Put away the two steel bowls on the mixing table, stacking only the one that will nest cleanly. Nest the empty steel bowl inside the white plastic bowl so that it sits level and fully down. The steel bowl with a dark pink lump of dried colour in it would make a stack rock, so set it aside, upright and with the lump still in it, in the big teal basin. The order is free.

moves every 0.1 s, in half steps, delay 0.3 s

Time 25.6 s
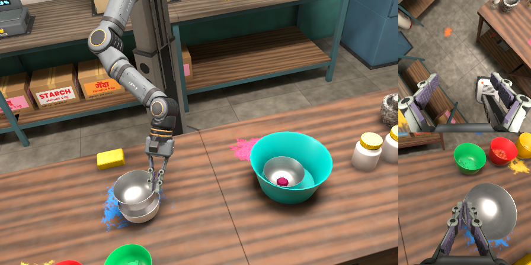C541 R460697412481578441402488516006e422628507 L587599637541591492459511410106e546576716

R505508498
hold
R502498501
hold
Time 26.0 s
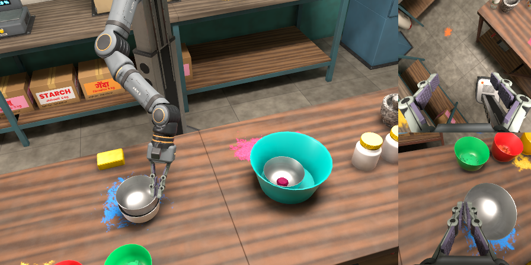C541 R460701412481578441402488516006e425631508 L587599637541591492459511410106e546576716

hold
R496496509500494500500
R493494514500486500500
R489494519500480500500
R489494519500480500500
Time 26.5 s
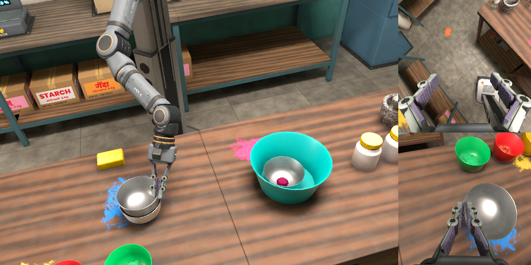C541 R461701412481578441402488516006e426631508 L587599637541591492459511410106e546576716

R488498516502484501500
R492498512
R495498506
R497498505500500500500
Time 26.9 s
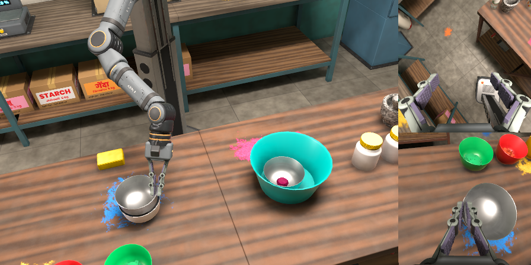C541 R459701414487578439401488506006e420628508 L587599637541591492459511410106e546576716

hold
hold
hold
hold
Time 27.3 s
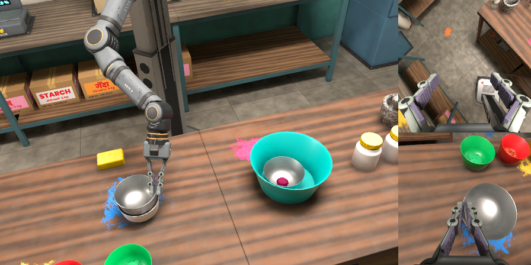C541 R459701415489579439401488503006e417626508 L587599637541591492459511410106e546576716

hold
R499496497500506500500
R500496496500514500500
R501494489500524500500
R502496487500530500500
R503496486499528502500
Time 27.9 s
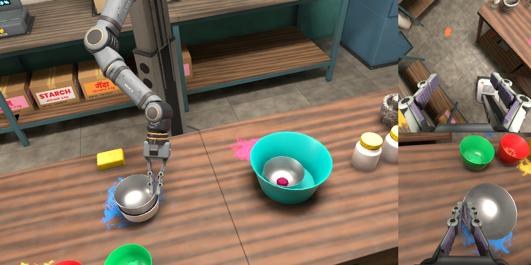C541 R458701415488579439401488505006e417626508 L587599637541591492459511410106e546576716

R504498487499524502500
R506498492
R505498494
hold
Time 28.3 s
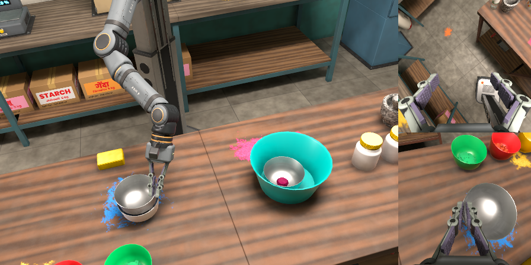C541 R459701412479579442403488520006e424630508 L587599637541591492459511410106e546576716

hold
hold
R499498506498496499500
R497498510500490500500
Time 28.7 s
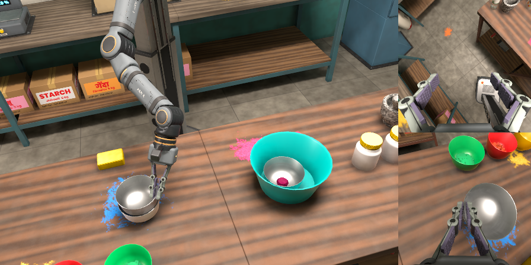C541 R460701411476579443404488524006e429632508 L587599637541591492459511410106e546575716

R496498513500488500500 Le505508498
R493498514500486500500
R491498514
hold
R493498505
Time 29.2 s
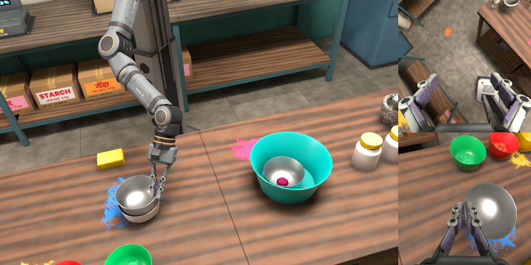C541 R460701412478578442403488520006e427632508 L587599637541591492459511410106e546576716

hold
hold
hold
R499494497500508500500
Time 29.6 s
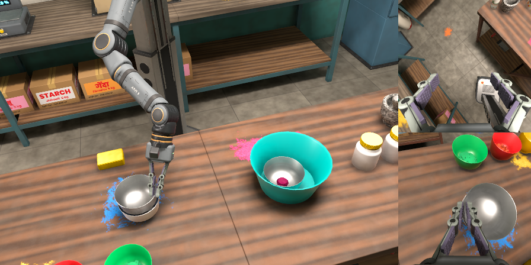C541 R459701413481578441402488516006e423630508 L587599637541591492459511410106e546576716

R501494494500514500500
R502498492500520500500
R502506492500518500500
R502514496
R500518500
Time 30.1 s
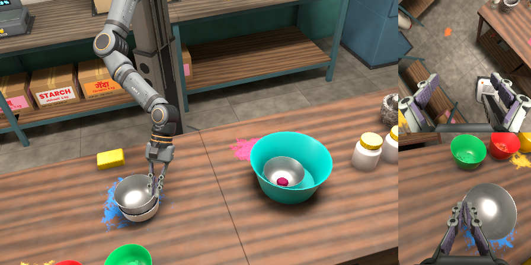C541 R458701413479579442403488519006e424631508 L587599637541591492459511410106e546576716

R499518502499502502500
R498514504
R499508502
hold
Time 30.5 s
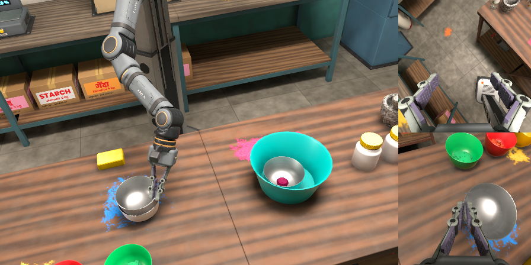C541 R459704412474579444404488527006e431634508 L587599637541591492459511410106e546576716

hold
hold
R499492502
R498486504
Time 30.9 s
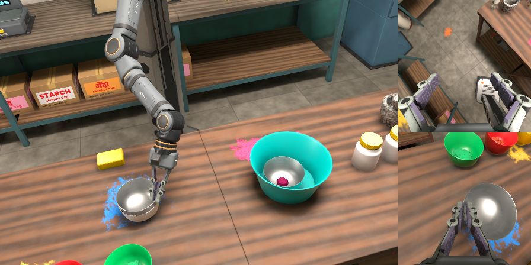C541 R459706411474578444405488527006e432634509 L587599637541591492459511410106e546576716

R499482506500492500500
R500482509500486500500
R503488508500484500500
R505492504500488500500
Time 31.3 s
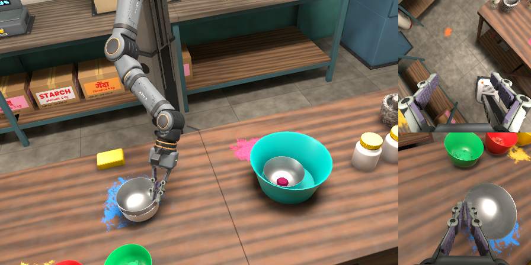C541 R459705412474578444405488527006e432634509 L587599637541591492459511410106e546577716

hold
hold
hold
hold
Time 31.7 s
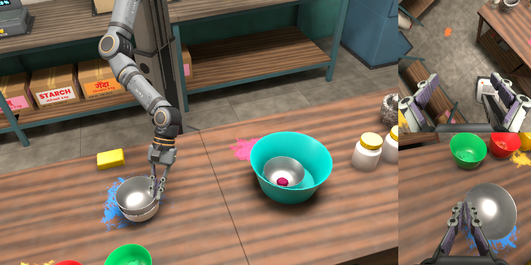C541 R459703412478578442403488520006e427633509 L587599637541591492459511410106e546577715

hold
R497498501500506500500
R496500498500510500500
R495504496500514500500
R495508496500514500500
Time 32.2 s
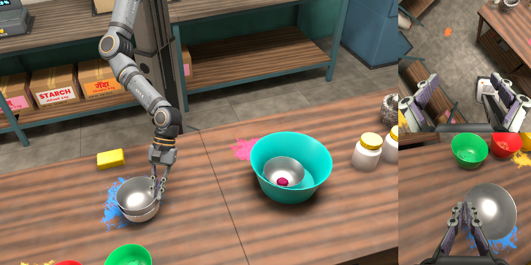C541 R460703412478578442403488519006e427633509 L587599637541591492459511410106e546577715

R496510498
R499512502498506499500
R498512504
R499510502
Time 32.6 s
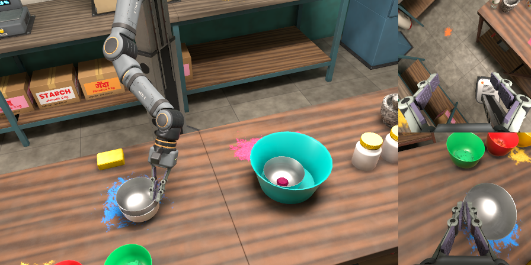C541 R459704411475579444404488526006e431634508 L587599637541591492459511410106e546577715

hold
hold
hold
hold
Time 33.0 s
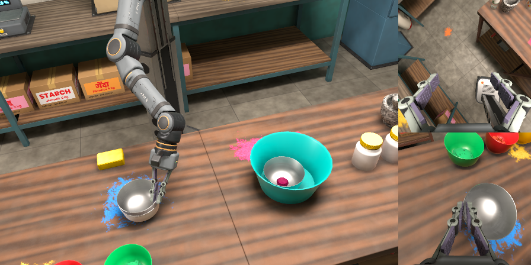C541 R459706411474578444405488528006e433635509 L587599637541591492459511410106e546577715

R499500502501500498524
hold
hold
hold
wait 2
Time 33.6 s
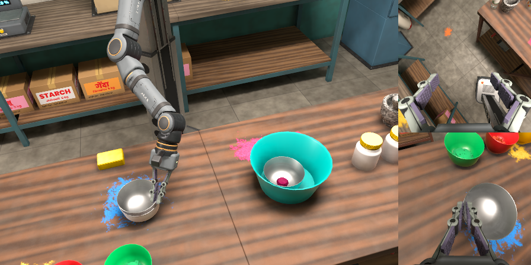C541 R459707411474578443405488528006e434635509 L587599637541591492459511410106e546577715

hold
hold
R498494504
R501486507
R504472515
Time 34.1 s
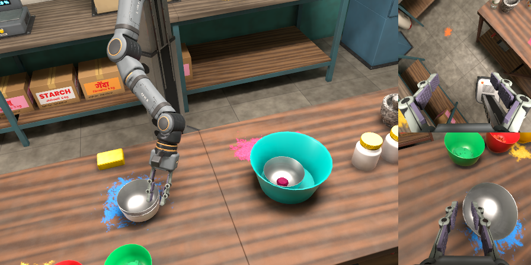C541 R459707411474579444405489528030e434635509 L587599637541591492459511410106e546577715

R510454525
R514434536500500500515
R520416545
R521402553500500500540
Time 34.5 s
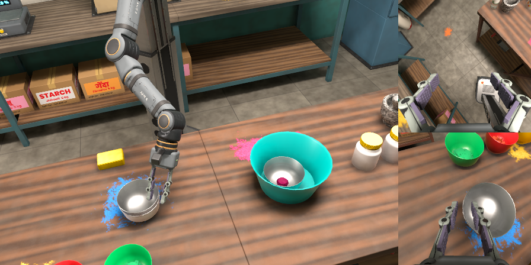C541 R460705412474578444405489528030e432635509 L587599637541591492459511410106e546577716

R524396556502500501540
R524398556502500501540
R523406553502502501540
R518422545502502501538
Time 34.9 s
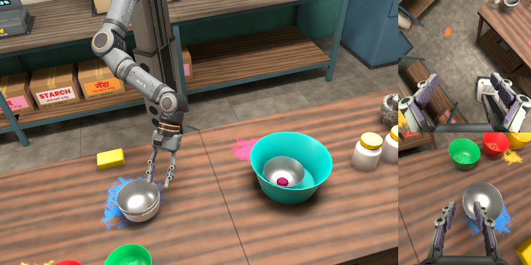C541 R463692419474578443405489528048e423629508 L587599637541591492459511410106e546577715

R512440535
R507460523
hold
hold
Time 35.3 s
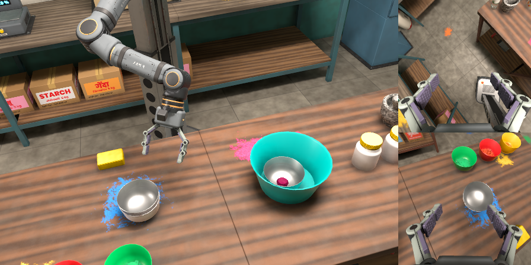C541 R467678427474578443405489528101e415617503 L587599637541591492459511410106e546577715

hold
hold
hold
hold
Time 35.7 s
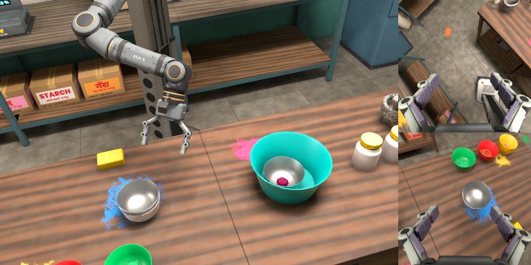C541 R467674429474578444405488528106e414611501 L587599637541591492459511410106e546577715

hold
hold
hold
hold
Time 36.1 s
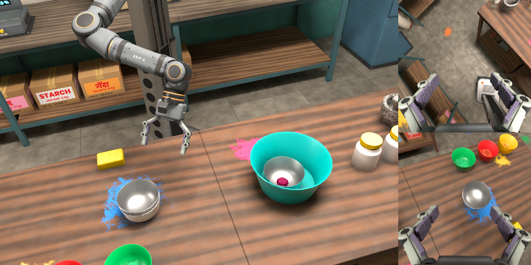C541 R467674429474579444405488528106e414611501 L587599637541591492459511410106e546577715

hold
hold
hold
hold
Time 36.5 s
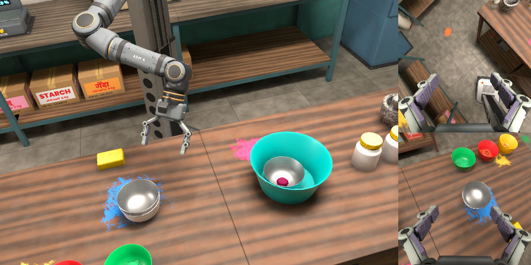C541 R467674429474579444405488528106e414611501 L587599637541591492459511410106e546577715

done
